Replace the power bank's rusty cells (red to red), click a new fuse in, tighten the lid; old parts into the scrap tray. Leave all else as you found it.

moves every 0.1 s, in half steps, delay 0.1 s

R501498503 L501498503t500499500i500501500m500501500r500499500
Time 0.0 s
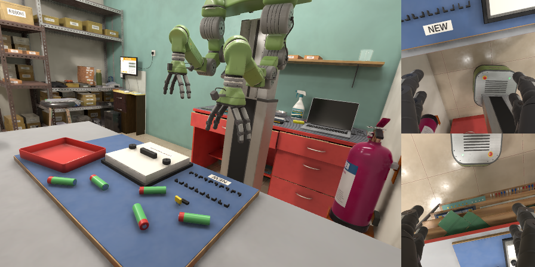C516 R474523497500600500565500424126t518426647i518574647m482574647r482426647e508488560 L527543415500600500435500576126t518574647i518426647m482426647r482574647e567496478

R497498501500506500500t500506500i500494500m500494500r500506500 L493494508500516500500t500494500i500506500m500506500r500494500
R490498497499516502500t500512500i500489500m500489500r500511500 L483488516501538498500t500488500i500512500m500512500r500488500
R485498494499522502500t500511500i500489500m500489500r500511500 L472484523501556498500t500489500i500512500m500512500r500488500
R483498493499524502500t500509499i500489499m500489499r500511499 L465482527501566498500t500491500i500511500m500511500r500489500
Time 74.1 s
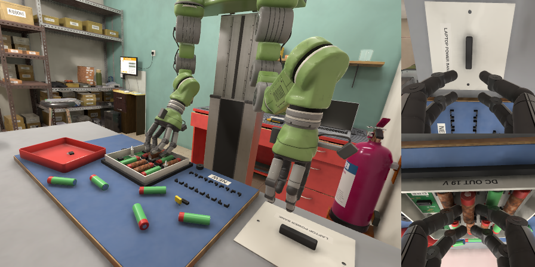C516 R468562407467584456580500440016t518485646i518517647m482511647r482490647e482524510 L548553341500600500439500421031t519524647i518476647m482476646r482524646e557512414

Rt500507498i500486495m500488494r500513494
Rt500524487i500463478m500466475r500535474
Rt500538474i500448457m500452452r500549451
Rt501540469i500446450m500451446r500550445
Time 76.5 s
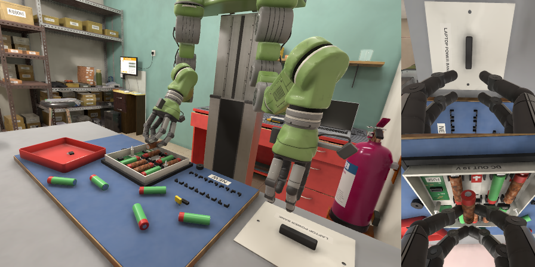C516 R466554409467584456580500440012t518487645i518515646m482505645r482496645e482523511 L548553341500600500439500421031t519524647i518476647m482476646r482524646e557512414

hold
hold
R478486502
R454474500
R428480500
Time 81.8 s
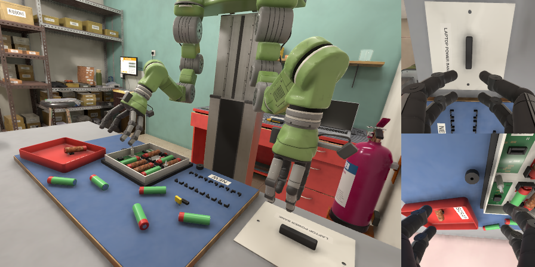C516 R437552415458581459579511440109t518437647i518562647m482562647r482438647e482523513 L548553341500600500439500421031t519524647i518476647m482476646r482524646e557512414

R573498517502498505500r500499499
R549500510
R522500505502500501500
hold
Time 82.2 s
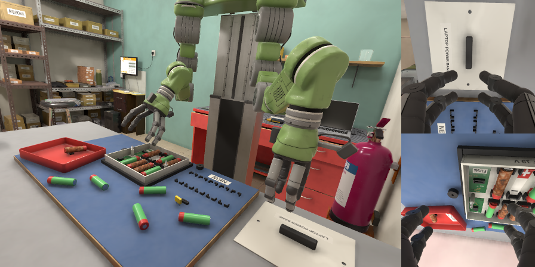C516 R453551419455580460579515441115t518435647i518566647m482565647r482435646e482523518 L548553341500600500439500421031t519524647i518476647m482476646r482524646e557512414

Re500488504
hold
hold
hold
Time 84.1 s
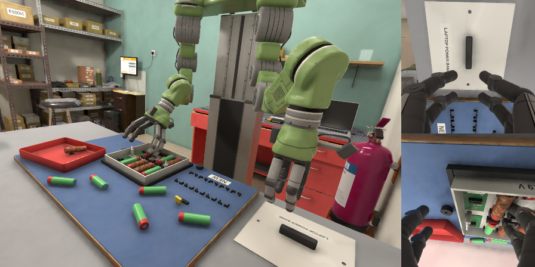C516 R453562419455580460579515441116t518435647i518567646m482565647r482435646e482524520 L548553341500600500439500421031t519524647i518476647m482476646r482524646e557512414

R478508520i500496501
R477508522i500492502
R484506517i500486504
Ri500480507
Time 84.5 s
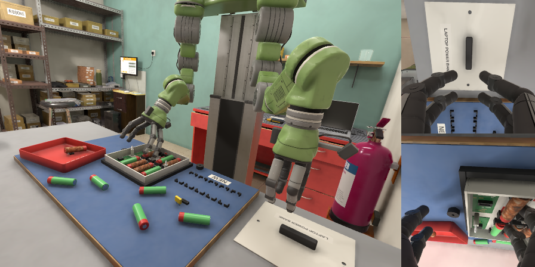C516 R450563421455580460579514440126t518434647i518580641m482565647r482435646e483524522 L549554340500600500439500421031t519524647i518476647m482476646r482524646e557512414

Ri500475508
Ri500471509
R498502508i500468509
Ri500465509
Ri500463508
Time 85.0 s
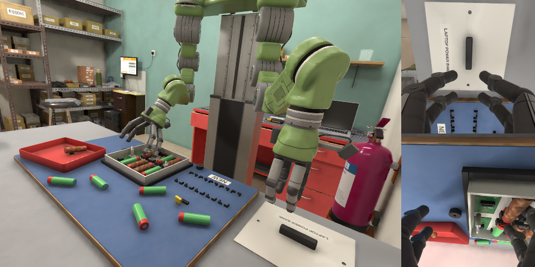C516 R450563421455580460579514440126t518434647i518580641m482565647r482435646e483524523 L549553340500600500439500421031t519524647i518476647m482476646r482524646e557512414

Ri500461508
Ri500459508
Ri500457507
Ri500455507
Ri500453506
Ri500451506
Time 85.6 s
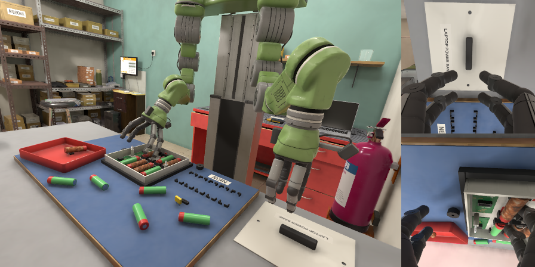C516 R450563421456580460579513440126t518435647i518577643m482565647r482435646e483524523 L549554340500600500439500421031t519524647i518476647m482476646r482524646e557512414

R490502510i500449505
R490500510i500447505
R490498510i500447504
hold
R489498512
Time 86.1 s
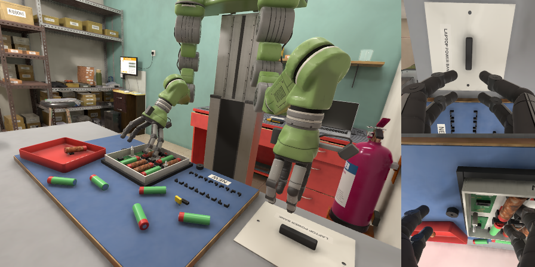C516 R451562421456580460579514440124t518435647i518574644m482565647r482435646e483524522 L549554340500600500439500421031t519524647i518476647m482476646r482524646e557512414

R489496512
R489494512
hold
R490494510
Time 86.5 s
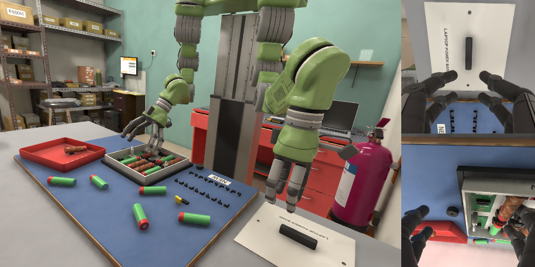C516 R451562421455580460579514440123t518435647i518574644m482565647r482435646e482524522 L549554340500600500439500421031t519524647i518476647m482476646r482524646e557512414

R490494510
R489494512
R487496511
R490498510i500450503
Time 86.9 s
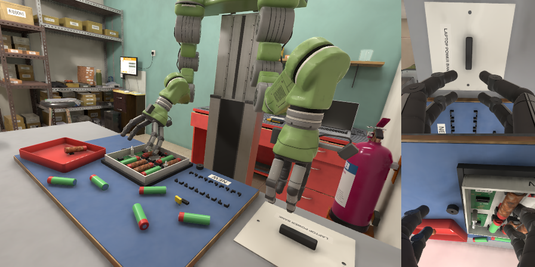C516 R451561421455580460579514440122t518435647i518573645m482565647r482435646e482524522 L549554340500600500439500421031t519524647i518476647m482476646r482524646e557512414

R491498509
R493500508
R498498504
R502496501
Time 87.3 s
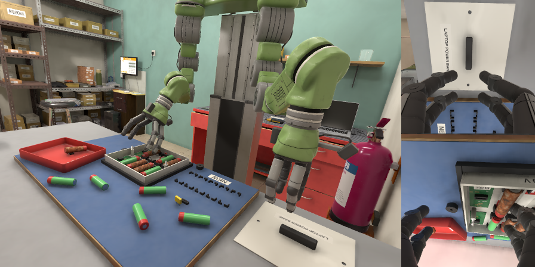C516 R452559420456580460579513440116t518435647i518567646m482565647r482435646e482524522 L549553340500600500439500421031t519524647i518476647m482476646r482524646e557512414

R502492501
R502486501i500463500
R501474503i500470500
R498462504i500476500
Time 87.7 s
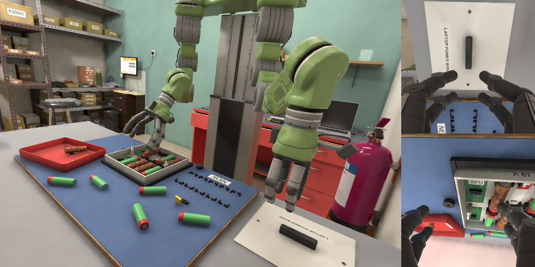C516 R453556419456580460579514440094t518435647i518544649m482565647r482435646e482523520 L548553341500600500439500421031t519524647i518476647m482476646r482524646e557512414

R500470500i500513500
R502486501i500532499
Ri500534498
Ri500523497
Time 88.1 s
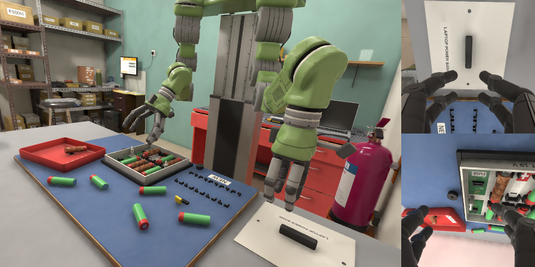C516 R453552419455580461579516441098t518435647i518549650m482565647r482435646e482522518 L548553341500600500439500421031t519524647i518476647m482476646r482524646e557512414

hold
hold
R520498488498500499500t500499500i500502499m500501499r500499500
R542498473t500494500i500507499m500507499r500494500
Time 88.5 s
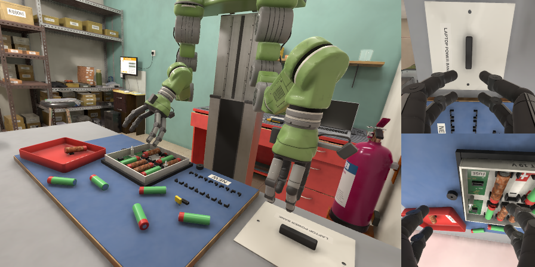C516 R453552419455580461579516441114t518435647i518565647m482565647r482435646e482522518 L548553341500600500439500421031t519524647i518476647m482476646r482524646e557512414

R558500461t500492500i500509500m500509500r500491500
R565500455498500499500r500493500
R561508458i500503500m500503500
R549518468499500497500
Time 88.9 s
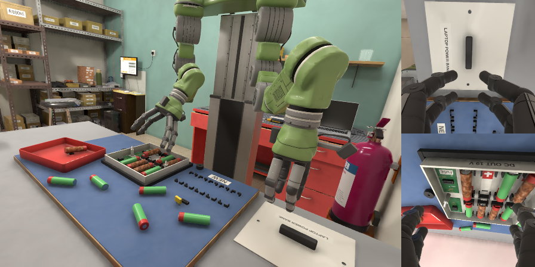C516 R464552411455580460579515440126t518427647i518574647m482574647r482426646e482523509 L548553341500600500439500421031t519524647i518476647m482476646r482524646e557512414

R530526482
R513532493
R503534499
R501530503
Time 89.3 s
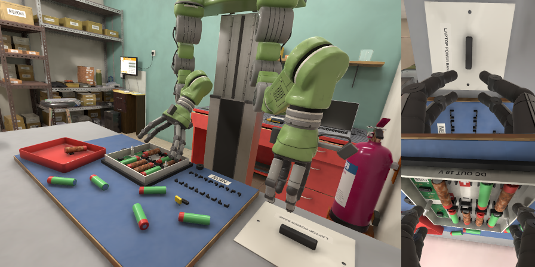C516 R472558405455580460579514440126t518426647i518574647m482574646r482426646e483524504 L548553341500600500439500421031t519524647i518476647m482476646r482524646e557512414

R498522504
R494514506
R487508511
R482506517
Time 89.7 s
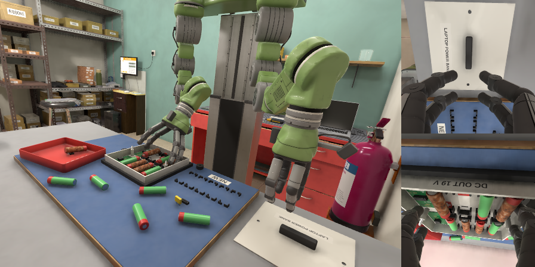C516 R471562406456580460579514440126t518426647i518576646m482574646r482426646e483525505 L548553341500600500439500421031t519524647i518476647m482476646r482524646e557512414

R477506522i500496502
R477504522i500492504
R484502517i500486506
R491502513i500480509
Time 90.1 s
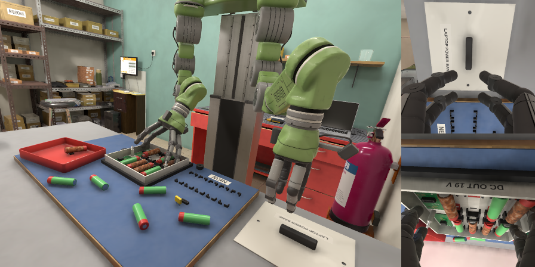C516 R468563408456580459579513440126t518426647i518588640m482574646r482426646e482525509 L549554340500600500439500421031t519524647i518476647m482476646r482524646e557512414

R494502511i500475511
Ri500471512
R495502509i500468513
Ri500465513
R495502509i500462513
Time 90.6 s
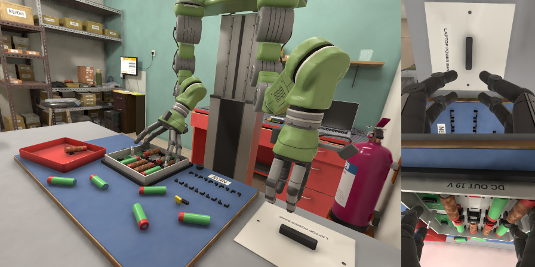C516 R468563408456580460579513439126t518426647i518589639m482574646r482426646e482525509 L549554340500600500439500421031t519524647i518476647m482476646r482524646e557512414

Ri500460513
Ri500458513
Ri500456512
Ri500454512
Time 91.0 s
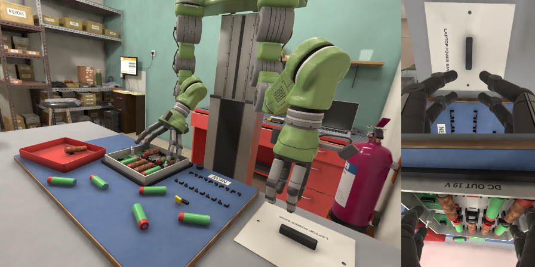C516 R469563408456580459579512439126t518426647i518585641m482574646r482426646e482525509 L549554340500600500439500421031t519524647i518476647m482476646r482524646e557512414

Ri500452512
Ri500450512
R490502510i500449511
R490500510i500447511
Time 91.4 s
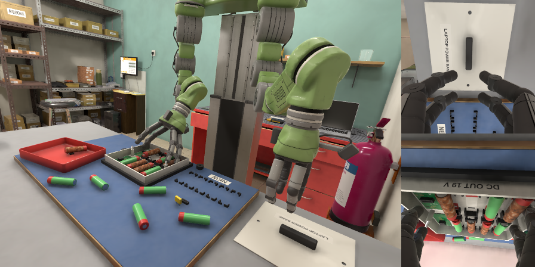C516 R469563408457580459579512440126t518426647i518584642m482574646r482426646e482525509 L549554340500600500439500421031t519524647i518476647m482476646r482524646e557512414

Ri500447510
R487500511
R487498511
hold
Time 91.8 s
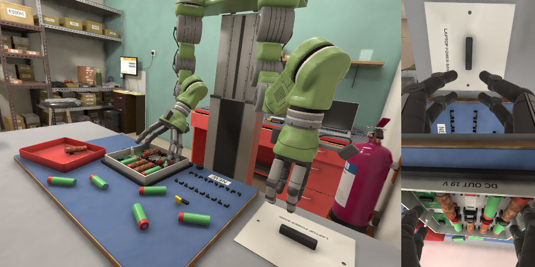C516 R469562407457580459579512440126t518426647i518582643m482574646r482426646e482525508 L549554340500600500439500421031t519524647i518476647m482476646r482524646e557512414

R489498512
R489498512
hold
R488500509
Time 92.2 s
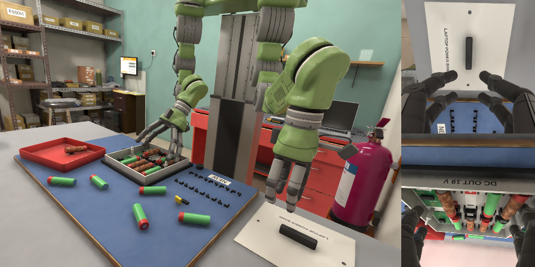C516 R469561408457580459579512440126t518426647i518580644m482574646r482426646e482525508 L549554340500600500439500421031t519524647i518476647m482476646r482524646e557512414

R488500509i500450509
R488498509
Re500490504
R489502512
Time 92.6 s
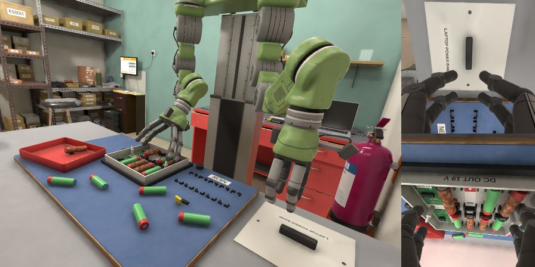C516 R469559407457580458579511440126t518426647i518574646m482574646r482426646e482525508 L549553340500600500439500421031t519524647i518476647m482476646r482524646e557512414

R492510511
Ri500462504
R493510510i500464504
R493510508i500466504
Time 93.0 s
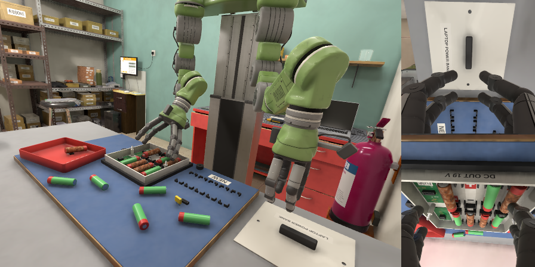C516 R469558407458580458579510440125t518426647i518567649m482574646r482426646e482524508 L548553341500600500439500421031t519524647i518476647m482476646r482524646e557512414

R493508508i500467504
R494506506i500470504
R497504505i500471504
R499502502i500474504
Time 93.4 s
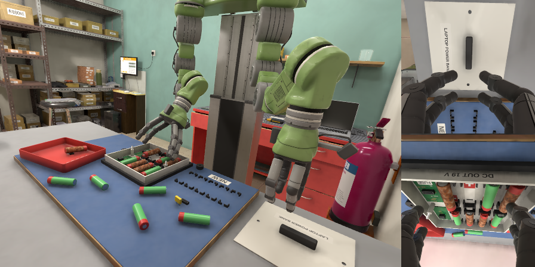C516 R470558407458580458579511440122t518426647i518565650m482574646r482426646e483524508 L549553341500600500439500421031t519524647i518476647m482476646r482524646e557512414

R502500501i500478503
R506492497i500508499
R510482494i500526495
R509472496i500528494
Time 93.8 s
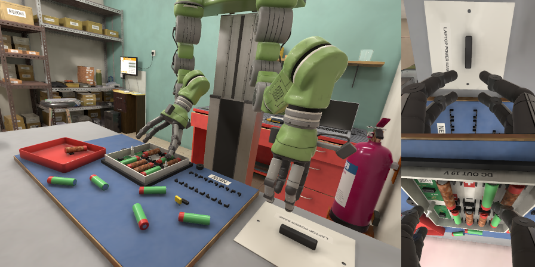C516 R470557407456580460579513440102t518426647i518544653m482574646r482426646e483523506 L548553341500600500439500421031t519524647i518476647m482476646r482524646e557512414

R505464498i500520495
R502476501i500510497
R499490502
Re498494504
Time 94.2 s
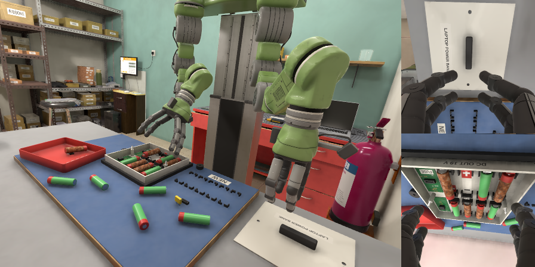C516 R472552406456580460579514440126t518426647i518573647m482574646r482426646e484522503 L549553341500600500439500421031t519524647i518476647m482476646r482524646e557512414

hold
hold
R503524504
R503546504
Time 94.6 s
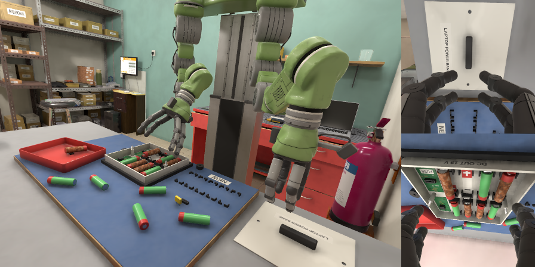C516 R472552406456580460579514440126t518426647i518573647m482574646r482426646e484522504 L548553341500600500439500421031t519524647i518476647m482476646r482524646e557512414

R501546503
R501534503
R498522504
R494514506
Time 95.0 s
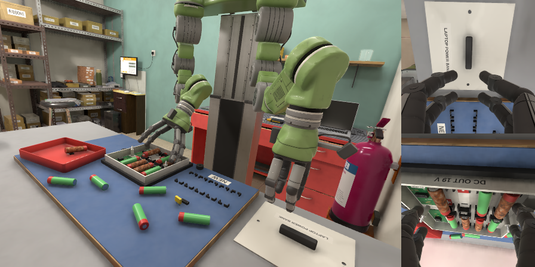C516 R472561406455580460579514440126t518426647i518573647m482574646r482426646e483524505 L548553341500600500439500421031t519524647i518476647m482476646r482524646e557512414

R487508511
R481506519
R476506523
R473504524i500491503
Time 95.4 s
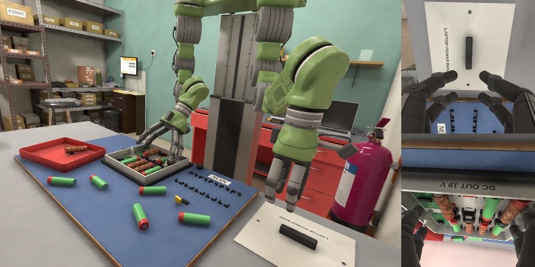C516 R469563407456580460579513440126t518426647i518583642m482574646r482426646e483524507 L549553340500600500439500421031t519524647i518476647m482476646r482524646e557512414

R481504519i500485506
Ri500478510
Ri500472512
R494502511i500468514
R495502509i500464514
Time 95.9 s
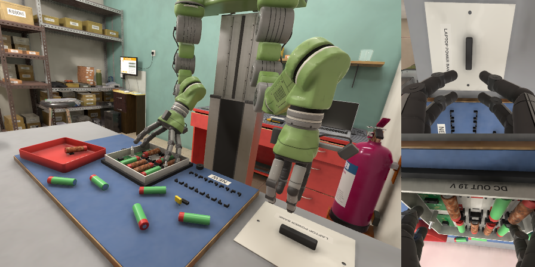C516 R467563409456580460579513439126t518426647i518592637m482574646r482426646e482525510 L549554340500600500439500421031t519524647i518476647m482476646r482524646e557512414

Ri500461515
Ri500458515
Ri500455515
Ri500453514
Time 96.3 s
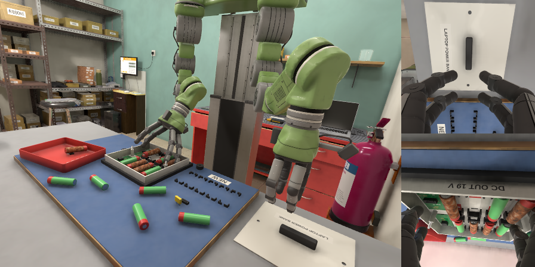C516 R468563409456580459579512439126t518426647i518589639m482574646r482426646e482525510 L549554340500600500439500421031t519524647i518476647m482476646r482524646e557512414

Ri500450514
Ri500448513
R489504512i500446513
R489502512i500444513
R489500512i500444512
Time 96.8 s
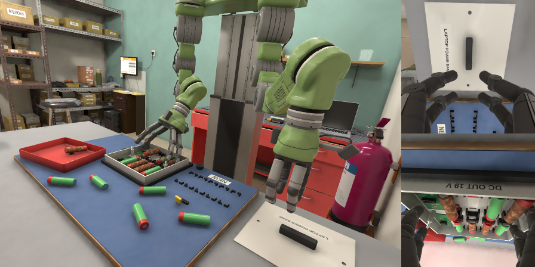C516 R469562408457580459579512440126t518426647i518586641m482574646r482426646e482525510 L549554340500600500439500421031t519524647i518476647m482476646r482524646e557512414

R487500511
hold
R486500513
Ri500446511
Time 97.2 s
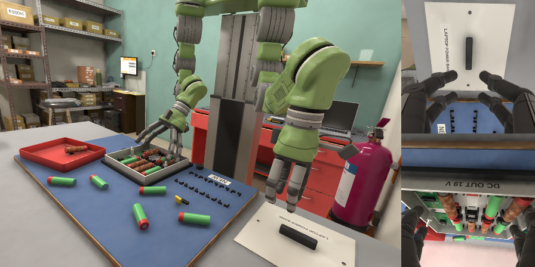C516 R469562408457580459579512440126t518426647i518584642m482574646r482426646e482525509 L549554340500600500439500421031t519524647i518476647m482476646r482524646e557512414

R487502511
R487502511
R487500511
R487502511
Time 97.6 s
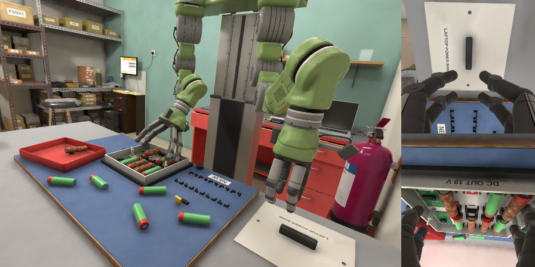C516 R469561408457580459579511440126t518426647i518582643m482574646r482426646e482524509 L549554340500600500439500421031t519524647i518476647m482476646r482524646e557512414

R487502511
R487504511
R488508509
R488510509
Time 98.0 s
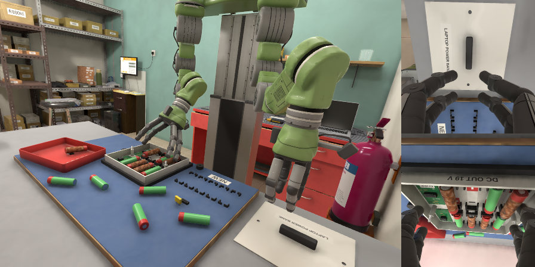C516 R469559408458580458579510440126t518426647i518577645m482574646r482426646e482524509 L549553341500600500439500421031t519524647i518476647m482476646r482524646e557512414

R488510509
R489512508
R489514508
R494512503i500466503
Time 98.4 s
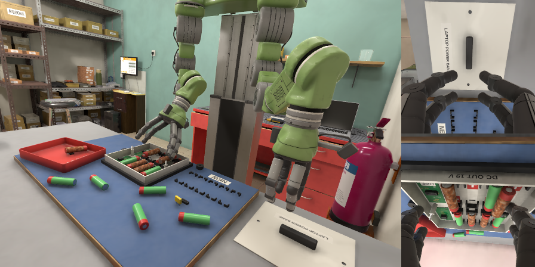C516 R469558408458580458580510440122t518426647i518564650m482574646r482426646e482524509 L549553341500600500439500421031t519524647i518476647m482476646r482524646e557512414

R496508503i500468503
R498508504i500471503
R498506504i500475503
R499502502i500479503
